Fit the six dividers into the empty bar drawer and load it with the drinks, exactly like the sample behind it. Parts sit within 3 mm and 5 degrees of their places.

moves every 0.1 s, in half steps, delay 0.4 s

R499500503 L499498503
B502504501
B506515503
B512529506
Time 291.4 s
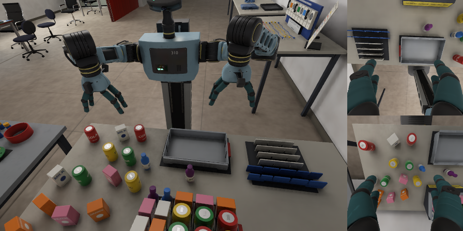C541 R431595374500600500599500486112t519434631i519566631m481566631r481434631e399572436 L543592372500600500401500514112t519566631i519434631m481434631r481566631e585570426

B518542509
B522550512
B523555512
B522554512
R494496509 B520549510
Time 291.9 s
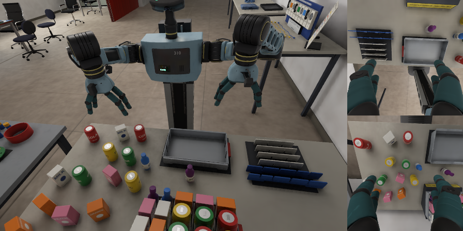C541 R438595370501600500599499487112t519434631i519566631m481566631r481434631e405572432 L550591369501600500401501513112t519566631i519434631m481434631r481566631e591570424

B517539509
B511526506
B505512503
hold
hold
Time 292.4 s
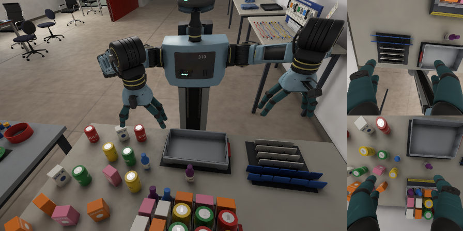C541 R471595352499600500600501491112t519434631i519566631m481566631r481434631e433572414 L583592356500600500400500509112t519566631i519434631m481434631r481566631e619570414

hold
hold
hold
hold
hold
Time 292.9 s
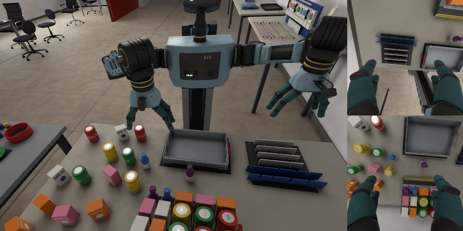C541 R475595350500600500600500492112t519434631i519566631m481566631r481434631e440572410 L586591355500600500400500508112t519566631i519434631m481434631r481566631e627570411

hold
hold
hold
hold
R486504516t500512500i500488500m500488500r500512500e482500509 L502512499500490500500t500488500i500512500m500512500r500488500e501498502
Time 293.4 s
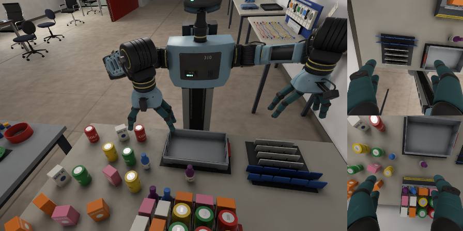C541 R476595350500600500600500492112t519434631i519566631m481566631r481434631e440572409 L587592354500600500400500508112t519566631i519434631m481434631r481566631e627570411

R471510533e455498522 L502528496500480500500e504496507
R446520556t500511499i500489499m500489499r500511499e421494547 L506554491500462500500t500489500i500511500m500511500r500489500e511498510
R427530578t500510499i500490499m500490499r500510499e397490569 L507576486500448500500t500489499i500510499m500510499r500489499e513506508
R408540598t500512500i500489500m500489500r500511500e383492595 L513598480500434500500t500489500i500511500m500511500r500489500
R397544610t500513500i500488500m500488500r500512500e383508607 L515610476499424498500t500489500i500511500m500511500r500489500
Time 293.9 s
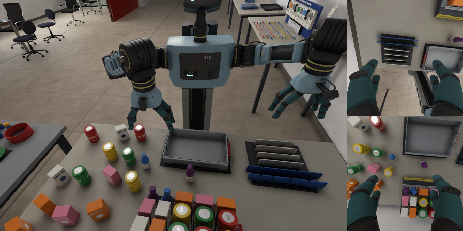C541 R475595351500600500600500492103t519441632i519560632m481560632r481440632e440572410 L588593354500600500400500506103t519559632i519440632m481440632r481560632e627570411

R391548616t500513500i500488500m500488500r500512500e392528613 L516618473497420499500t500488500i500512500m500512500r500488500
R392548617t500512500i500488500m500488500r500512500e402544618 L516620473497416499500t500488500i500511500m500511500r500488500
R392548617t500505500i500489500m500489500r500511500 L516622473498416501500t500488500i500511500m500511500r500489500
R392546617t500504500i500495500m500495500r500505500 L517622475498416501500t500488500i500512500m500512500r500488500
R391546616t500501500i500499500m500499500r500501500 L519622474497416499500t500488500i500512500m500512500r500488500
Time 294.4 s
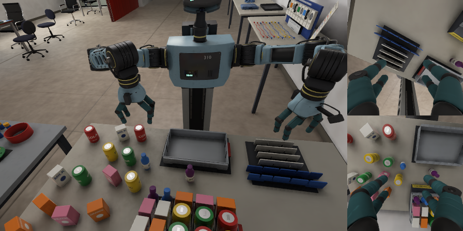C541 R459603368500600499600500492067t519460631i519543631m481543631r481457631e419571425 L590611350500600501407500464070t519542631i519456631m481456631r481544631e629572413

R393546615t500507499i500493499m500493499r500507499 L519620474497418499500t500488500i500512500m500512500r500488500
R400544607t500501500i500499500m500499500r500501500 L517614475497422499500t500494500i500513500m500513500r500487500
R413538594t500505500i500491499m500491499r500509499 L514604477497430499500t500494500i500506500m500506500r500494500
R434528571t500498500i500501500m500501500r500499500 L511586483497446499500i500506500m500506500r500494500
R456518550t500498500 L510566489498464501500t500496499i500505498m500505498r500495498
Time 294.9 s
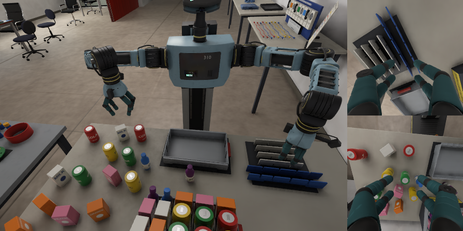C541 R437612391500600499600500492048t519469631i519533631m481533631r481467631e401582452 L593636344500600501444501417034t519523631i519473631m481473631r481527631e630581411

R475510528 L506540494t500492497i500513496m500512496r500488496
L503520498500492500500t500501500i500502500m500502500r500499500
Lt500502501
Lm500496502
hold
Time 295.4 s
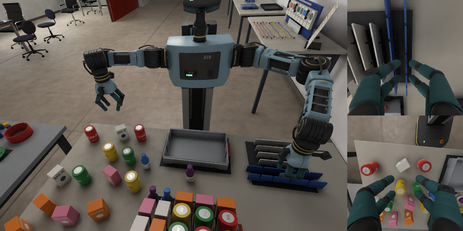C541 R422619407500600500600500492043t519470631i519530631m481530631r481470631e398591474 L596655340500600500482500402014t519514631i519484631m481484631r481515631e628588408

Lt500501500
Li500499500
hold
R502498503 L500496504
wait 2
R500498504 L501498502
hold
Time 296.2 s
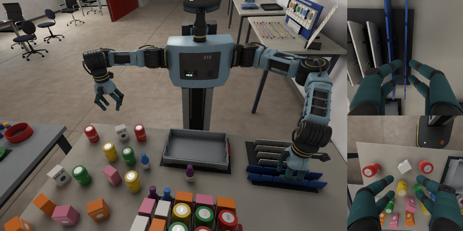C541 R421620408500600500600500492044t519470631i519531631m481531631r481469631e398591476 L596657339500600500484500401014t519515631i519485631m481485631r481515631e628589408

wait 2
L501510502
L501522502
L500536500
L498544501498500501500
L498540501
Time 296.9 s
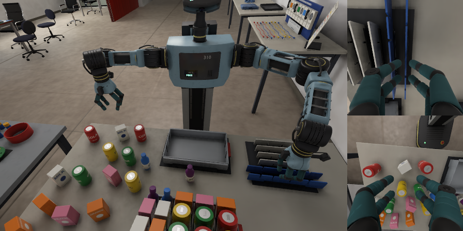C541 R421619408500600500600500492044t519470631i519531631m481531631r481469631e398591476 L596657339500600500484500401014t519515631i519485631m481485631r481515631e628589408

L498528501
L501516502
hold
hold
hold
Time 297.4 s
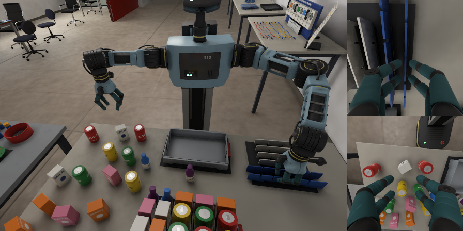C541 R421619408500600500600500492044t519470631i519531631m481531631r481469631e398591476 L596663339500600500484500401014t519515631i519485631m481485631r481515631e627592407

Lt500495500i500505500m500505500r500495500
hold
Lt500495500i500505500m500505500r500495500
Lt500495500i500505500m500505500r500495500
Lt500495500i500505500m500505500r500495500
Lt500499500i500505500m500503500r500495500
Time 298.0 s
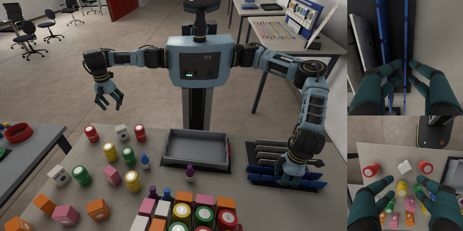C541 R421619408500600500600500492044t519470631i519531631m481531631r481469631e398591476 L596666339500600500484500401012t519514631i519486631m481486631r481514631e627592407

Lt500495497i500507496m500508496r500493496
Lt500487493i500520489m500521488r500480489
Lt500479488i500530480m500531479r500470480
Lt500479487i500531478m500532478r500469478
L499496503
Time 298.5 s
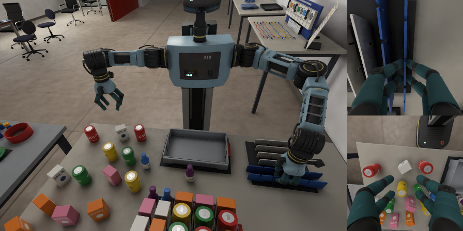C541 R421619408500600500600500492044t519470631i519531631m481531631r481469631e398591476 L596666339500600500484500401001t519509632i519491632m481491632r481508632e627592407

L499482503
L498462504t500480489
L488434508
L469416515
L435422532502500499500
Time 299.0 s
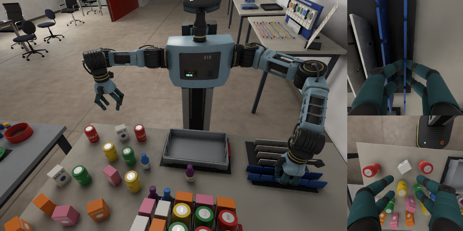C541 R421619408500600500600500492044t519470631i519531631m481531631r481469631e398591476 L596666339500600500484500401000t519507630i519493630m481493631r481507630e627592407

L402442547
L376468559
L365486564502500499500
L362496566503500498500e453488468
L360500567e444486465
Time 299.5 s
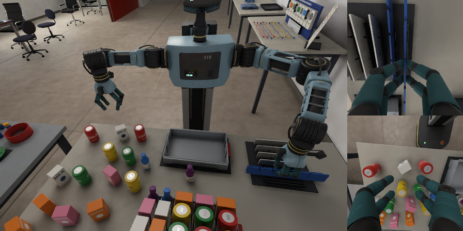C541 R421619408500600500600500492044t519470631i519531631m481531631r481469631e398591476 L591654341500600499484499401000t519507630i519493630m481493631r481507630e628588408

L360500567
L360500567
L362498566503500501500
L363500568
L363500568503500501500
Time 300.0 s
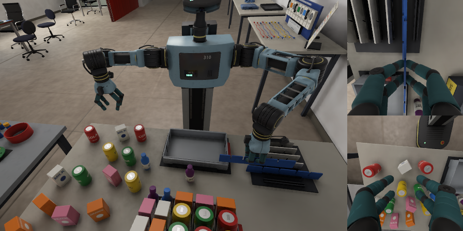C541 R421619408500600500600500492044t519470631i519531631m481531631r481469631e398591476 L564650353501600500484501401000t519507630i519493630m481493631r481507630e621585403

L364500566
L371498562503500501500
L387500557
L412504545
L441510531
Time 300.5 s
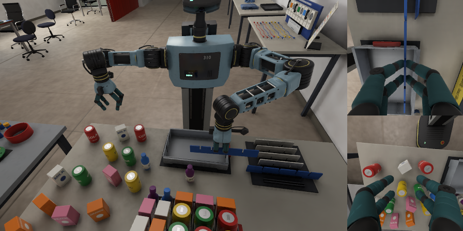C541 R421620408500600500600500492044t519470631i519531631m481531631r481469631e398591476 L535650367502600502484502401000t519507630i519493630m481493631r481507630e604584395

L469510518
L488506508
hold
hold
hold
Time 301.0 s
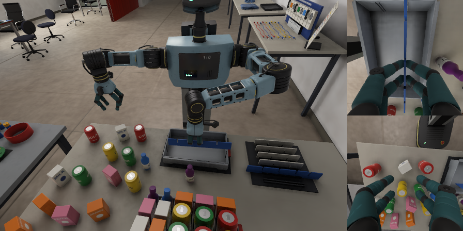C541 R420620408500600500600500492044t519470631i519531631m481531631r481469631e398591476 L513650377503600503484504401000t519507630i519493630m481493631r481507630e585585392

hold
hold
hold
L504498502
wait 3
L503500501497500499500
L503502501
L501508502497502499500
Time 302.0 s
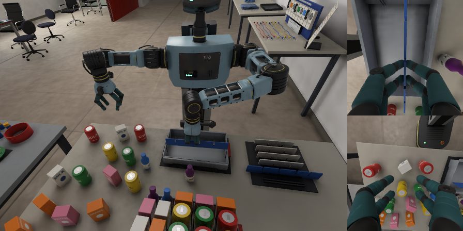C541 R420620408500600500600500492044t519470631i519531631m481531631r481469631e398591476 L511651378502600503484503401000t519507630i519493630m481493631r481507630e584585392

L501510502
L499510503t500481490i500531478
L497508502498500501500
L497506502
L499506503
L502508503499500503500
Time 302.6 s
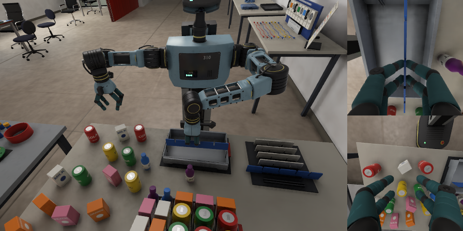C541 R421620408500600500600500492044t519470631i519531631m481531631r481469631e398591476 L511652378503600502483502401000t519507630i519493630m481493631r481507630e584586392

L502514503500500504500
L504520502
L504528502500500504500
L503536501
L503542501
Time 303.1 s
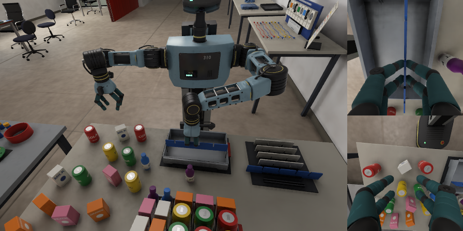C541 R421619408500600500600500492044t519470631i519531631m481531631r481469631e398591476 L511654378502600501483501401000t519507630i519493630m481493631r481507630e584587392

L503540501
L504534502500500500500
L502524503
L501514502
L501506502
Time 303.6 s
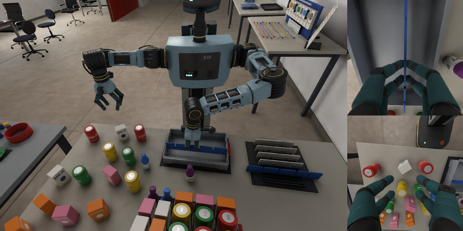C541 R420620408500600500600500492044t519470631i519531631m481531631r481469631e398591476 L511660378500600502483502401000t519507630i519493630m481493631r481507630e585590392

hold
hold
hold
Lt500490496i500517491m500517491r500483491
R503498501 Lt500501500i500501500m500501500r500501500
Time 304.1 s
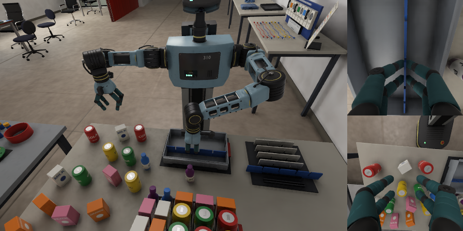C541 R420619408500600500600500492044t519470631i519531631m481531631r481469631e398591476 L511665378500600502483502401000t519507630i519493630m481493631r481507630e584592392

Lt500502500i500498500m500498500r500502500
Lt500504500i500496500m500496500r500504500
Lt500505500i500494500m500494500r500505500
Lt500506500i500494500m500494500r500506500
Lt500503500i500496500m500496500r500504500
hold
L502490503
L503474501
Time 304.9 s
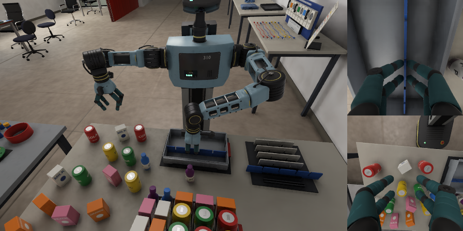C541 R421620408500600500600500492044t519470631i519531631m481531631r481469631e398591476 L511666378500600502483502401007t519511631i519489631m481489631r481511631e584592392

L515454497
L535436492
L571440480e564460506
L605460468e589472512
L633482459
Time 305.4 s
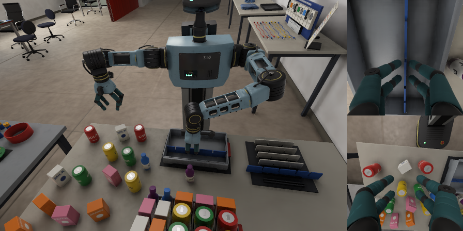C541 R421619408500600500600500492044t519470631i519531631m481531631r481469631e398591476 L511665378500600502483502401014t519515631i519485631m481485631r481515631e584592392

L647494455
L651498454499500498500
L651500454
L651500454
L650500453
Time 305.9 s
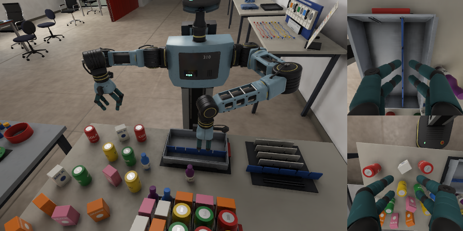C541 R421619408500600500600500492044t519470631i519531631m481531631r481469631e398591476 L525655373499600501483501401014t519515631i519485631m481485631r481515631e598586394

L650500453
L650500453499500498500
L651500454
L651500454e547500543
L645500456
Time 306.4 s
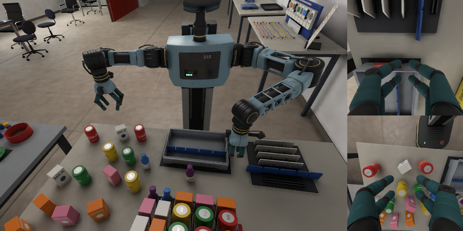C541 R421619408500600500600500492044t519470631i519531631m481531631r481469631e398591476 L556655363499600501483501401014t519515631i519485631m481485631r481515631e621586403

L636500457
L613502465
L585510476
L551514486
hold
